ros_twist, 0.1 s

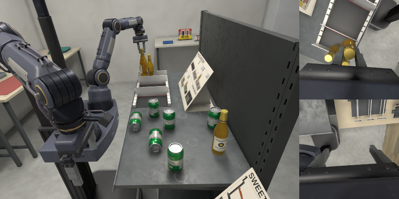R 231 -468 276, 0 0 -100, 0 -100 0, 110. L 303 627 272, 9 -25 -96, -94 -35 0, 28. Base. Camera 444 -797 652, -7 86 -50, 100 4 -7

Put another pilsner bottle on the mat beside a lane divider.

right_twist: {linear: {x: 0.000, y: 0.000, z: 0.000}, angular: {x: 0.00, y: 0.00, z: 0.00}}
right_gripper: {position: 0.110}
left_twist: {linear: {x: -0.033, y: -0.004, z: -0.151}, angular: {x: 0.00, y: 0.00, z: 0.00}}
left_gripper: {position: 0.000}
cmd_vel: {linear: {x: 0.000, y: 0.000}, angular: {z: 0.00}}
